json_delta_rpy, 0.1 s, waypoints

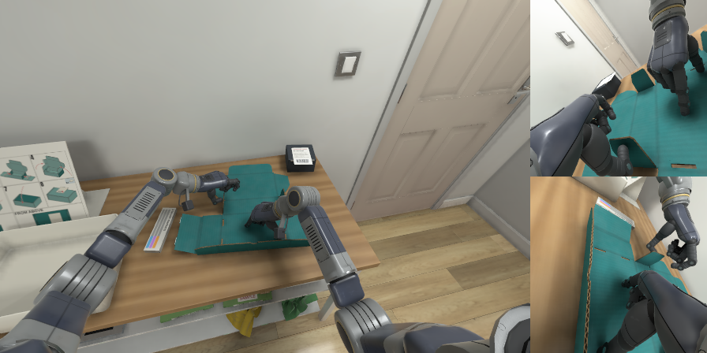R 519 -40 12, 0 0 -100, 49 87 0, 75, tips 15 -14 121, 15 108 123, 6 44 74, -10 40 66, -22 39 60. L 647 69 60, 15 -35 -93, -37 85 -38, 30, tips 16 -16 107, 16 -78 107, 6 -44 75, -10 -40 66, -21 -39 60. Base. Camera 114 -8 659, 72 -7 -69, -10 -99 0

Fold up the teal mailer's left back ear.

{"right": {"position": {"x": -1.3, "y": 1.2, "z": -8.1}, "rotation": {"roll": 0.7, "pitch": 0.0, "yaw": 0.4}, "grip": 0.63, "thumb": {"thumb_x": -1.9, "thumb_y": 6.1, "thumb_z": 1.0}, "index": {"index_x": 1.2, "index_y": 2.0, "index_z": -1.0}, "middle": {"middle_x": 0.0, "middle_y": 0.2, "middle_z": 0.0}, "ring": {"ring_x": -0.1, "ring_y": 0.1, "ring_z": 0.2}, "little": {"little_x": 0.6, "little_y": -0.6, "little_z": -0.5}}, "left": {"position": {"x": 1.3, "y": -23.4, "z": -10.6}, "rotation": {"roll": -0.1, "pitch": 0.1, "yaw": -0.5}, "grip": 0.30, "thumb": {"thumb_x": 0.6, "thumb_y": -0.2, "thumb_z": -0.1}, "index": {"index_x": 0.1, "index_y": 0.3, "index_z": 0.4}, "middle": {"middle_x": 0.0, "middle_y": 0.0, "middle_z": 0.1}, "little": {"little_x": 0.3, "little_y": -0.1, "little_z": -0.3}}, "base": {"forward": 0.0, "left": 0.1, "turn_left": 0.0}}
